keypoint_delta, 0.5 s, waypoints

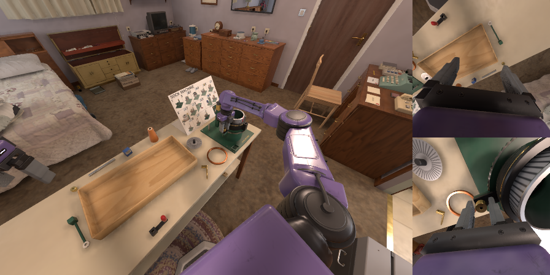R 110 581 620, 0 100 0, 81 0 59, 34. L -470 335 167, 0 100 0, -100 0 -9, 94. Base. Head -32 47. Camera 1485, 0 73 68, 100 0 0

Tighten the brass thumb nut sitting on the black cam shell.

R500500500526500522474501478 L500500500 B500500500
